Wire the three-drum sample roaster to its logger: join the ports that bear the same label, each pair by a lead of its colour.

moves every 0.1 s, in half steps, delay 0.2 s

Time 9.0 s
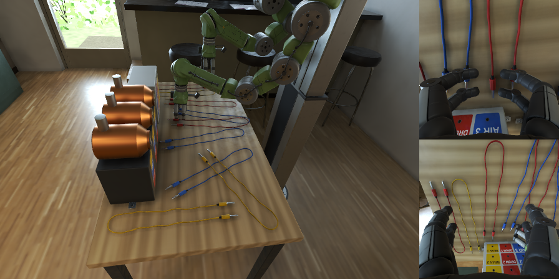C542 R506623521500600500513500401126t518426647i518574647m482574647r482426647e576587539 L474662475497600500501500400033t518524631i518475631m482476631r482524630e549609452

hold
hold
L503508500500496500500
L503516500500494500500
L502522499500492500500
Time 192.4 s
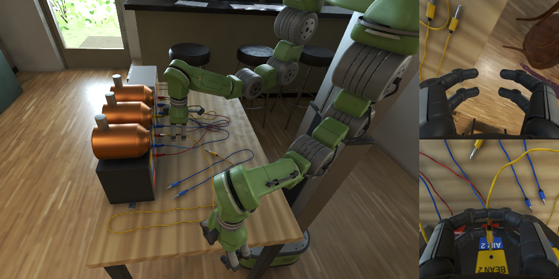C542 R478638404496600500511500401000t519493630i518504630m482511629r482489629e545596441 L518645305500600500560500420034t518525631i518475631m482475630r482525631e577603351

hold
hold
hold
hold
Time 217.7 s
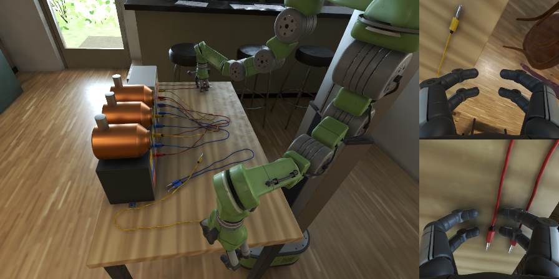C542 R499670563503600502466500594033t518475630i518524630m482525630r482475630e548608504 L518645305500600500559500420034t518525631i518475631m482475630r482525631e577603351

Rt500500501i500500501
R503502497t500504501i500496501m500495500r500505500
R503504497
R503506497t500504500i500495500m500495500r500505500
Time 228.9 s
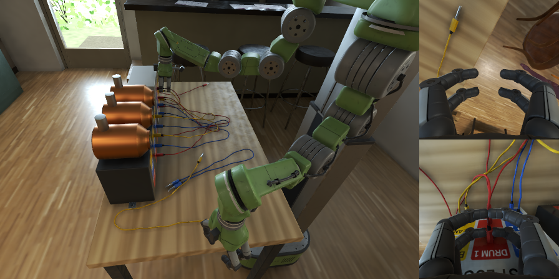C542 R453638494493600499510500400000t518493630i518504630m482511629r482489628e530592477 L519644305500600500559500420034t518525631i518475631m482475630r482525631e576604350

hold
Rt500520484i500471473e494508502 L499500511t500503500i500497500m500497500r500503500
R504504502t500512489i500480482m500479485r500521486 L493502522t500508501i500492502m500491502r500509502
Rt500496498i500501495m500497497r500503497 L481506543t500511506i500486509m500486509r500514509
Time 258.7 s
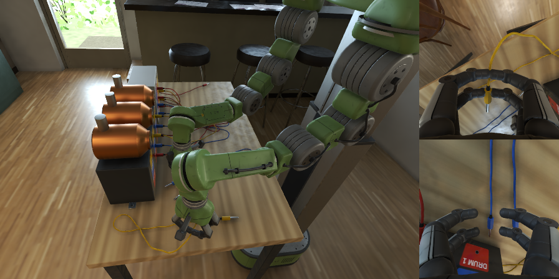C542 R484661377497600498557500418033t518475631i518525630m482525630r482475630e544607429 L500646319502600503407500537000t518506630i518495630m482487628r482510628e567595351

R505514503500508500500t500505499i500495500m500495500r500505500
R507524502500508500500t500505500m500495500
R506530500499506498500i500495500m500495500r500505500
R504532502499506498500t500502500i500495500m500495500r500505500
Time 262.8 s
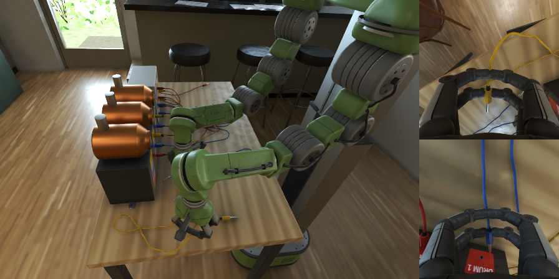C542 R485661379497600498551500414000t519494629i518503629m482511629r482488629e545608431 L500646318502600503407500537000t518506630i518495630m482487628r482510628e567595351

R494404566502510499500
R492412573502512499500
R491420582502512499500
R492434592502512499500
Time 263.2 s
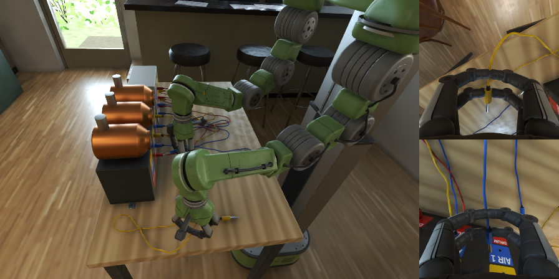C542 R483639393496600498544500410000t519494629i518503629m482511629r482488629e545602437 L500646319502600503407500537000t518506630i518495630m482487628r482510628e567595351

R491446600502512499500
R491464608502512499500
R489476613502512499500
R489488615502512499500
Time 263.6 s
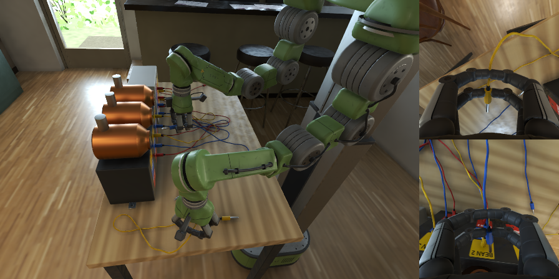C542 R482627409496600498537499407000t519494629i518503629m482511629r482488629e546595444 L500646318502600503407500537000t518506630i518495630m482487628r482510628e567595351

R487496617503512500500
R487502617503512500500
R489506615502510499500
R489512615502510499500
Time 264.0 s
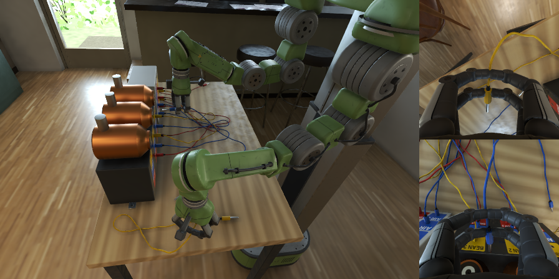C542 R479624432497600498529499404000t519494629i518503629m482511629r482488629e549592453 L500646319502600503407500537000t518506630i518495630m482487628r482510628e567595351

R490520614503512500500
R490530611503512500500
R488538605503512500500
R482542595501510502500
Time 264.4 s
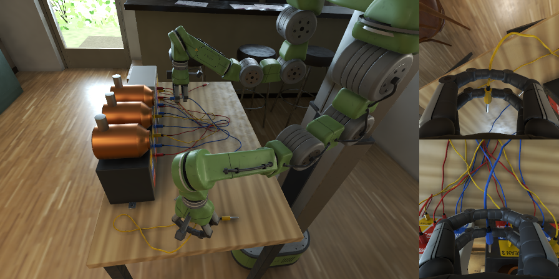C542 R476627455497600499521500402000t519494629i518503629m482511629r482488629e549593461 L500646319502600503407500537000t518506630i518495630m482487628r482510628e567595351

R474542580501510502500
R469530553
R466518524
R476508505
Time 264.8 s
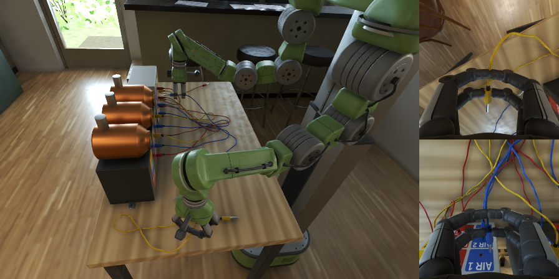C542 R472635475497600499514500401000t519494629i518503629m482511629r482488629e546599468 L500646319502600503407500537000t518506630i518495630m482487628r482510628e567595351

R487502498
Re506452498
hold
Re509452498
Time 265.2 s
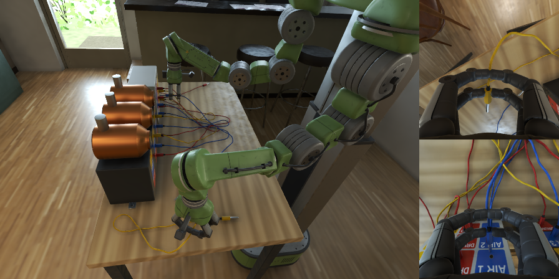C542 R466638478497600500513500401000t519494629i518503629m482511629r482488629e541600469 L500646319502600503407500537000t518506630i518495630m482487628r482510628e567595351

Re509452498
hold
hold
R502500499
hold
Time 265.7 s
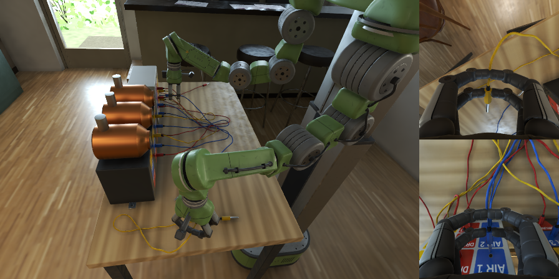C542 R467638478497600500513501401000t519494629i518503629m482511629r482488629e541600469 L500646319502600503407500537000t518506630i518495630m482487628r482510628e567595351

hold
Re509450498
Re509450498
Re509450498
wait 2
R499498498
R496498498499502498500
R492496499
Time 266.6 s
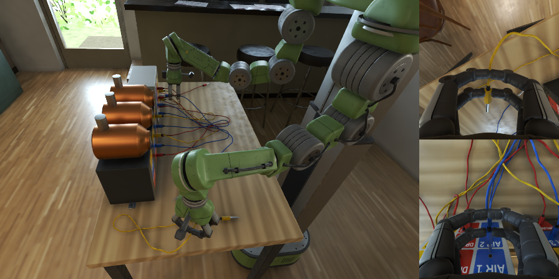C542 R466638478497600500513501401000t519494629i518503629m482511629r482488629e541600469 L500646319502600503407500537000t518506630i518495630m482487628r482510628e567595351

R489496499
R490498498
R490496498
R492498499
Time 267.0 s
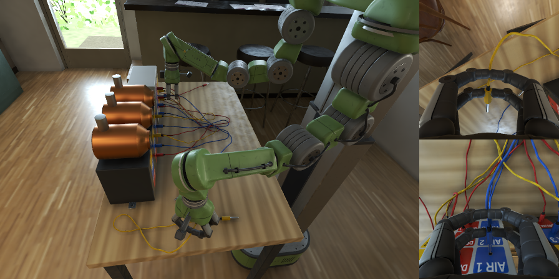C542 R464638478498600500512500401000t519494629i518503629m482511629r482488629e539599469 L500646319502600503407500537000t518506630i518495630m482487628r482510628e567595351

R490498498
R490500498
R492500499
R493498498
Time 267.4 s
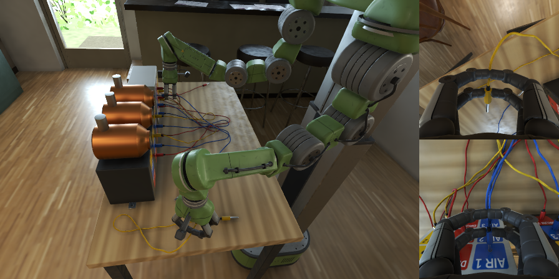C542 R462638477497600500512500401000t519494629i518503629m482511629r482488629e536598469 L500646319502600503407500537000t518506630i518495630m482487628r482510628e567595351

R503498500
hold
hold
hold
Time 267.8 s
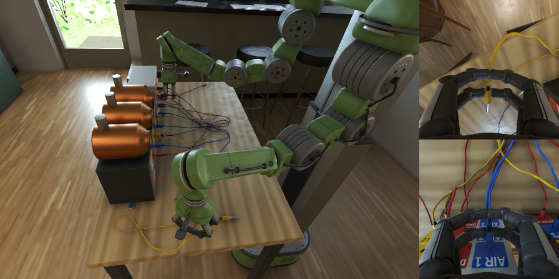C542 R461638477497600500512500401000t519494629i518503629m482511629r482488629e536598469 L500646319502600503407500537000t518506630i518495630m482487628r482510628e567595351

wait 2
R500498500
R497498500
R493496498
R490496498
R487496498
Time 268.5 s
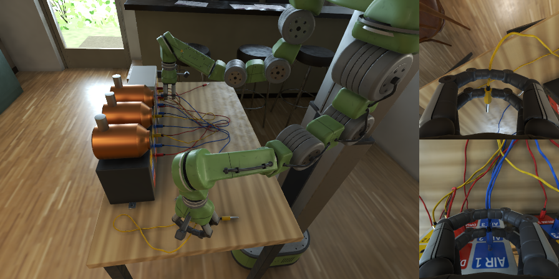C542 R461638477497600500512500401000t519494629i518503629m482511629r482488629e536598469 L500646319502600503407500537000t518506630i518495630m482487628r482510628e567595351

R486498499498500501500
R487498498500500503500
R487498498
R485498497500500503500
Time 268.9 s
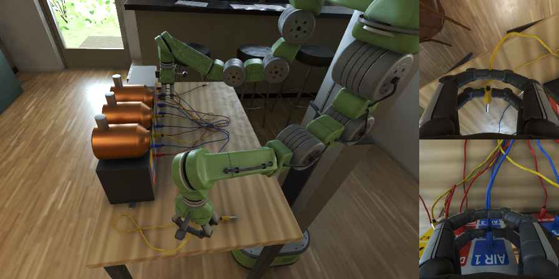C542 R459638477497600499512500401000t519494629i518503629m482511629r482488628e534598469 L500646319502600503407500537000t518506630i518495630m482487628r482510628e567595351

R479498497498498504500
R477498498
R476500497501500502500
R480498496
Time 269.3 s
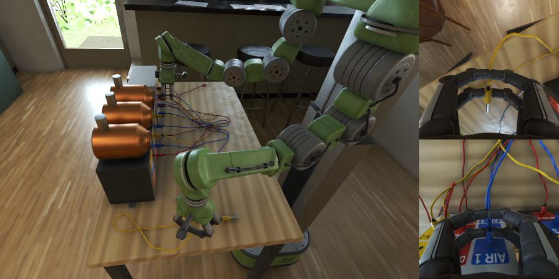C542 R458637477494600499512499401000t519494629i518503629m482511629r482488629e533598470 L500646319501600503407500537000t518506630i518495630m482487628r482510628e567595351

R482498497
R479498497
R475498495
R470498496
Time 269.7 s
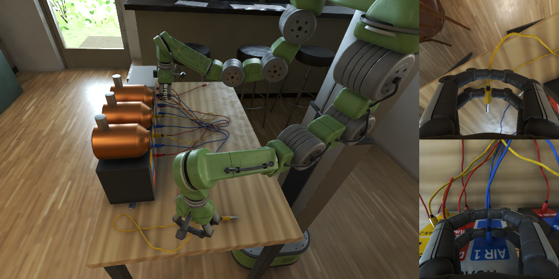C542 R456638476494600499511500401000t519494629i518503629m482511629r482488628e532598469 L500646319501600503407500537000t518506630i518495630m482487628r482510628e567595351

R468498496
R492506499
R494506500502500499500
hold
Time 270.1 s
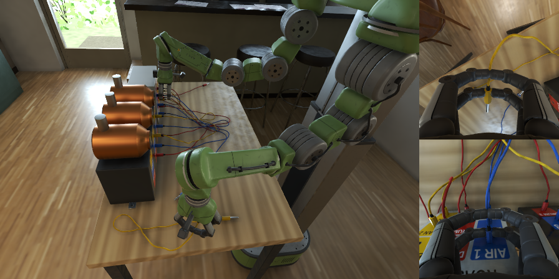C542 R456638476494600499511500401000t519494629i518503629m482511629r482488628e532599469 L501645319501600503407500537000t518506630i518495630m482487628r482510628e567595351

Rm500471478
hold
hold
hold
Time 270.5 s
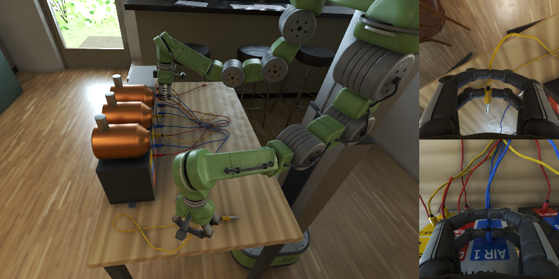C542 R456638476493600499511500401000t519494629i518503629m482511628r482488628e532599469 L500646319501600503407500537000t518506630i518495630m482487628r482510628e567595351

R493504498
hold
hold
hold
R502504499
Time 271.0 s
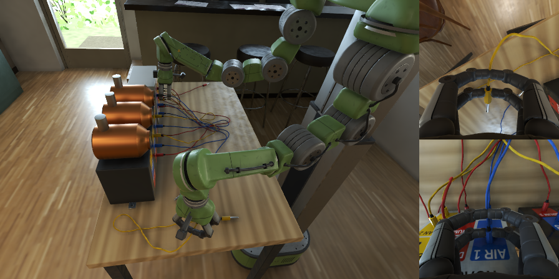C542 R456638476493600499511500401000t519494629i518503629m482511628r482488628e532599469 L500646319501600503407500537000t518506630i518495630m482487628r482510628e567595351

R508502501
R508504501
hold
hold
R507504499499500498500
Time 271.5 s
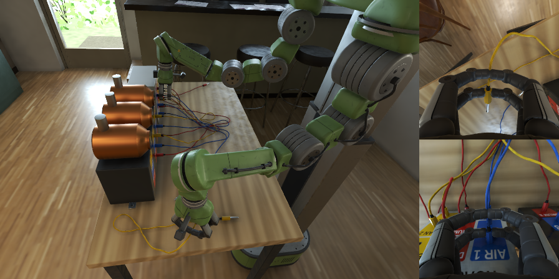C542 R456638476494600499511500401000t519494629i518503629m482511628r482488628e533599469 L499646319502600503407501537000t518506630i518495630m482487628r482510628e567595351

hold
Rt500518485i500472475m500471478r500529479
R506504500t500511491i500481485m500479487r500521487
Rt500495500i500503497m500498498r500503498
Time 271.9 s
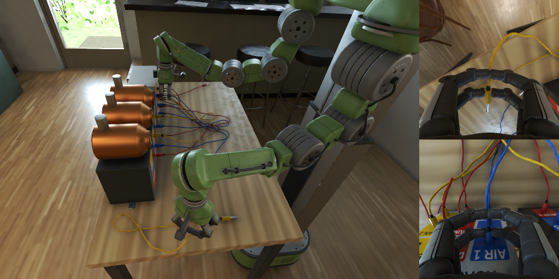C542 R456638476494600499511500401000t519494629i518503629m482511628r482488628e533599469 L500646319502600503407500537000t518506630i518495630m482487628r482510628e567595351

Rt500484502i500520501m500512502r500489502
R506504500t500481503i500523502m500515502r500487502
R511494501t499484503i500521502m500516502r500486503
R518478503t499494501i500509501m500507501r500493501
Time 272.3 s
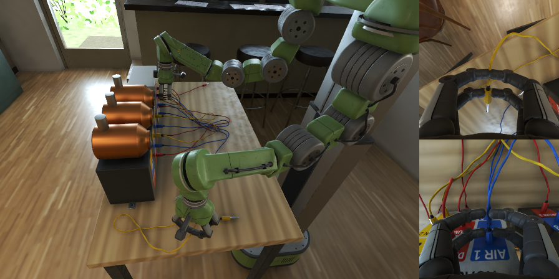C542 R457638476494600499511500401012t519484630i518512629m482515629r482484629e533599469 L500646319502600503407500537000t518506630i518495630m482487628r482510628e567595351

R539466506t500500499i500502500r500498500
R554458511500502500500t500502499m500498500r500501500
R554468520500510500500
R542484527499520498500m500499500
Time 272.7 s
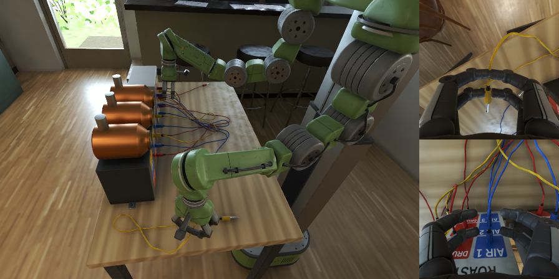C542 R462634477494600499511500401035t518475631i518525630m482526630r482474630e536598469 L500646319502600503407500537000t518506630i518495630m482487628r482510628e567595351

R534502539500532497500
R530510553500544497500
R529514562500552497500
R531514566500556500500
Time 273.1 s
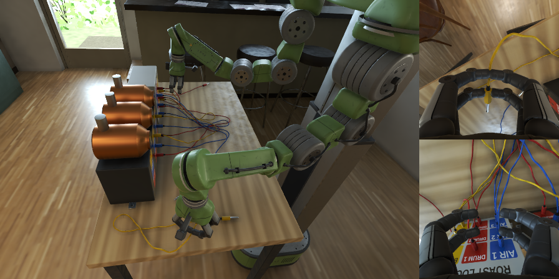C542 R470631484494600500494500400034t518475631i518525630m482525630r482475631e543598471 L500646319502600503407500537000t518506630i518495630m482487628r482510628e567595351

R530514569500556500500
R532514570500556500500
R530512569500556497500
R528514569502556499500
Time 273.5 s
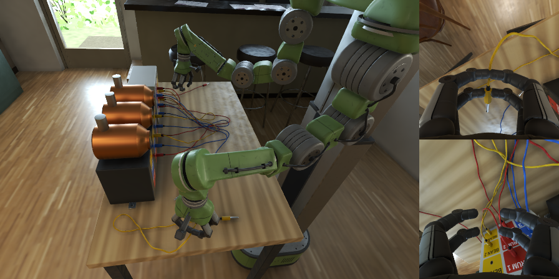C542 R477635500495600502451499413034t518475631i518525630m482525630r482475631e547602476 L500646319502600503407500537000t518506630i518495630m482487628r482510628e567595351

R528514569500554500500
R528514569500554500500
R527512571500556500500
R526514573502556499500
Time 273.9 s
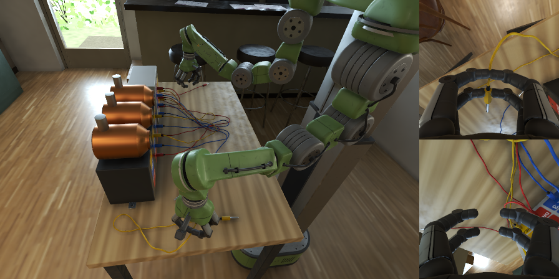C542 R482638514497600503421499439034t518475631i518525630m482525630r482475631e548605481 L500646319502600503407500537000t518506630i518495630m482487628r482510628e567595351

R526514573500556500500
R525514571500556500500
R526514573500556500500
R524514574500556500500
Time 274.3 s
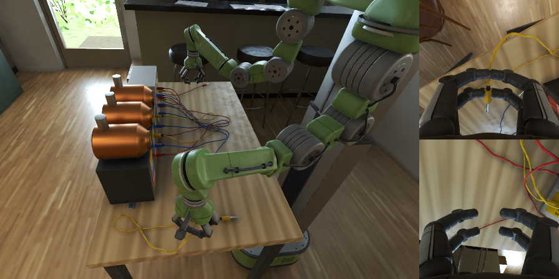C542 R487641529499600503403499475034t518475631i518525630m482525630r482475631e548608488 L500646319502600503407500537000t518506630i518495630m482487628r482510628e567595351

R524518574500556500500
R523520573500556500500
R523524573500556500500
R524526574503556500500
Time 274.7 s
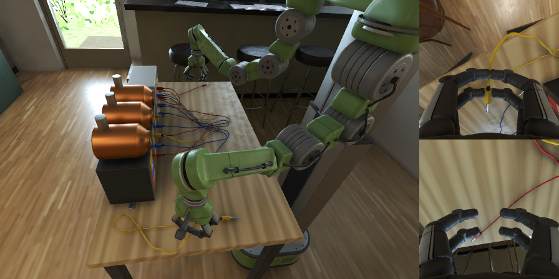C542 R491644543500600503401500510034t518475631i518525630m482525630r482475631e547609494 L500646319502600503407500537000t518506630i518495630m482487628r482510628e567595351

R526530573503556500500
R525534571501554502500
R522538568501552502500
R520540560501548502500
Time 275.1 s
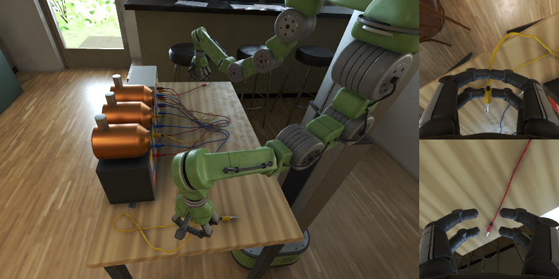C542 R496652560502600502415500553034t518475631i518525630m482525630r482475631e546609504 L500646319502600503407500537000t518506630i518495630m482487628r482510628e567595351

R514538541501534502500
R508534522501518502500
R505524506
R503512500
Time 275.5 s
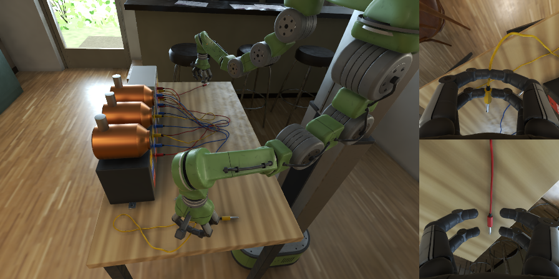C542 R499660570502600501431500572034t518475631i518525630m482525630r482475631e547607509 L500646319502600503407500537000t518506630i518495630m482487628r482510628e567595351

hold
hold
hold
hold
hold
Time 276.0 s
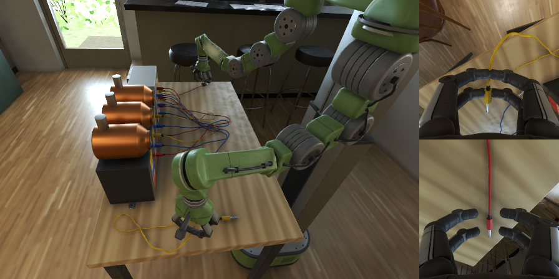C542 R499662570502600502431500573034t518475631i518525630m482525630r482475631e547607509 L500646319502600503407500537000t518506630i518495630m482487628r482510628e567595351

R504496499
hold
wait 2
R502504499t500504500i500495500m500495500r500505500
R502512499
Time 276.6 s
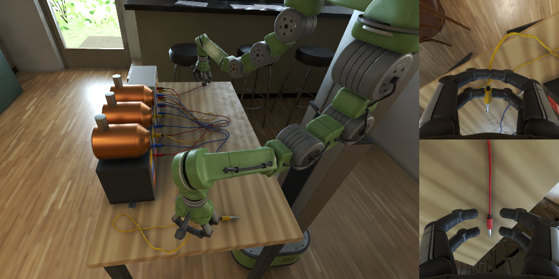C542 R500662570502600502431500573034t518475631i518525630m482525630r482475631e547607509 L500646319502600503407500537000t518506630i518495630m482487628r482510628e567595351

R502522499502500499500t500504500m500495500r500505500
R500528500t500503500i500495500m500495500r500505500
R502528499i500496500m500495500r500505500
R502524499t500503500i500495500m500495500r500505500
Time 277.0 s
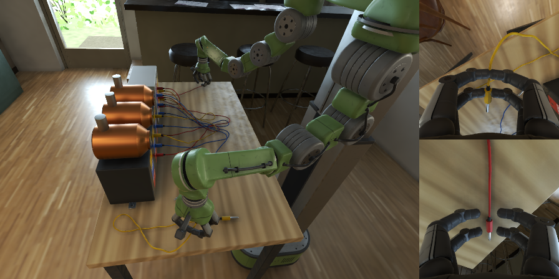C542 R499666570503600503431500573024t518480631i518520630m482519630r482481631e547607509 L500646319502600503407500537000t518506630i518495630m482487628r482510628e567595351

R502516499t500503500i500495500m500495500r500505500
R502508499t500504499i500496500m500495500r500505500
R502502499t500504500i500495500m500495500r500505500
Rt500504500i500495500m500501500r500499500
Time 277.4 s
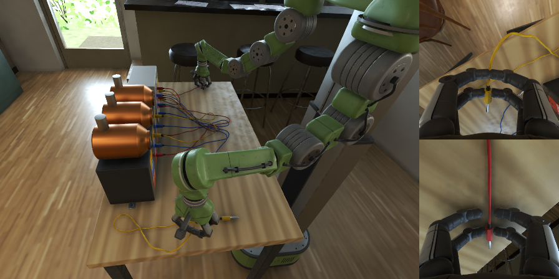C542 R499670570502600503431500573016t518483631i518515630m482514630r482486631e547607509 L500646319502600503407500537000t518506630i518495630m482487628r482510628e567595351

Rt500504501m500501500r500499500
Rt500504500i500495500
Rt500504500i500495500
Rt500504500
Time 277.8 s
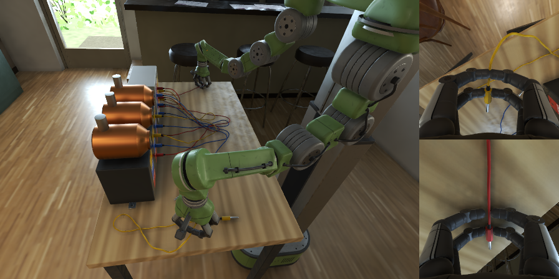C542 R499670570502600503431500573005t518489630i518509630m482514631r482486631e547607509 L500646319502600503407500537000t518506630i518495630m482487628r482510628e567595351

Ri500495501
Rt500504500i500495500
Rt500504500i500495500
Rt500500499i500498499m500499499r500502499
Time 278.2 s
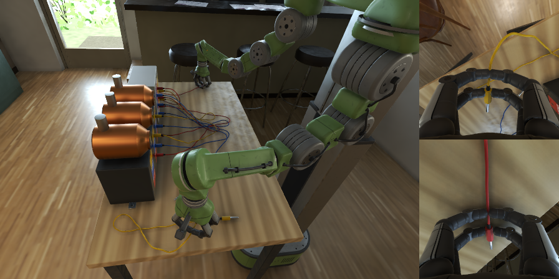C542 R499670570502600503431499573000t518491631i518507631m482514631r482486631e547607509 L500646319502600503407500537000t518506630i518495630m482487628r482510628e567595351

Rt500508494i500486490m500486492r500515492
Rt500516487i500475479m500475482r500526482
Rt500521482i500469471m500469475r500531474
Rt500519484i500472474m500470476r500529476
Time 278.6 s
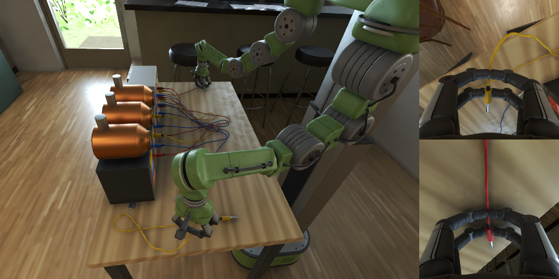C542 R499670570502600503431500573000t518492630i518504630m482512629r482488630e547607509 L500646319502600503407500537000t518506630i518495630m482487628r482510628e567595351

R503498497t501519485i500472475m500471477r500529477
Rm500471477
hold
hold
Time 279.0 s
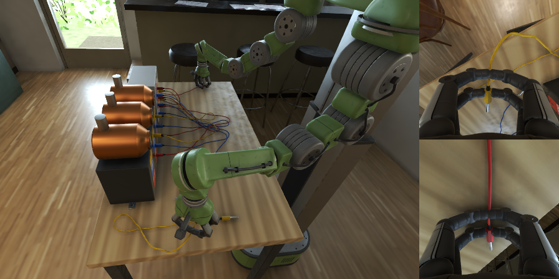C542 R499670570502600503431500573000t519493629i518503628m482511629r482489629e547608509 L500646319502600503407500537000t518506630i518495630m482487628r482510628e567595351

hold
hold
hold
hold
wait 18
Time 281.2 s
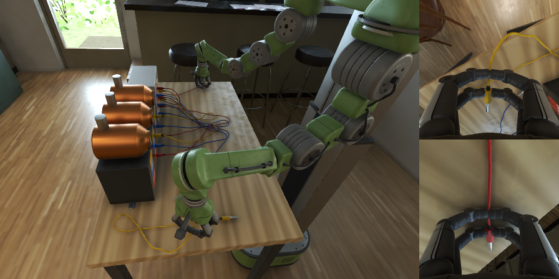C542 R499670570502600503431500573000t520494628i518503629m482511629r482489629e547608509 L500646319502600503407500537000t518506630i518495630m482487628r482510628e567595351

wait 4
R502486499
R502472496
R500456482500494500500
R496448461500488500500
R489446435500478500500
R484450414499472498500
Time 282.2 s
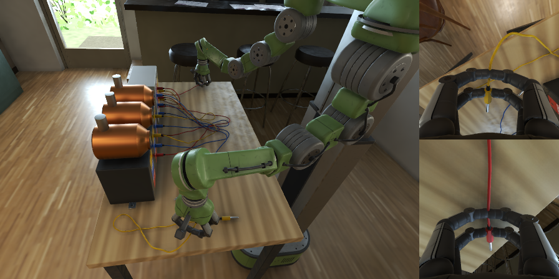C542 R499666569502600503430500572000t520494628i518503629m482511629r482489629e547608508 L500646319502600503407500537000t518506630i518495630m482487628r482510628e567595351

R482456399499466498500
R482462397499464498500
R481466395497464500500
R481468395497464500500
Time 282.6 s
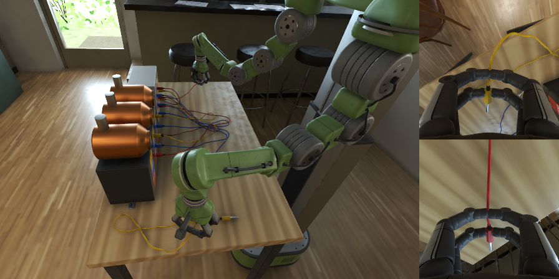C542 R496655551502600504416499555000t520494628i518503629m482511629r482489629e549614496 L500646319502600503407500537000t518506630i518495630m482487628r482510628e567595351

R481468395499464498500
R482468397499464498500
R482468397499464498500
R482468397497464500500
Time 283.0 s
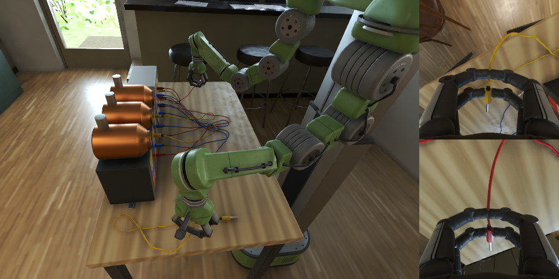C542 R492649532501600504406499535000t520494628i518503629m482511629r482489629e550615488 L500646319502600503407500537000t518506630i518495630m482487628r482510628e567595351

R483466398497464500500
R482468399497464500500
R482468399500464500500
R482468399500464500500
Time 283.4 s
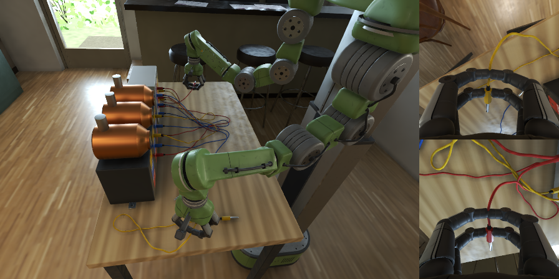C542 R487642508500600504400500507000t520494628i518503629m482511629r482489629e553607477 L500646319502600503407500537000t518506630i518495630m482487628r482510628e567595351

R485468400497464500500
R488470400497464500500
R492474399497464500500
R496480400500464500500
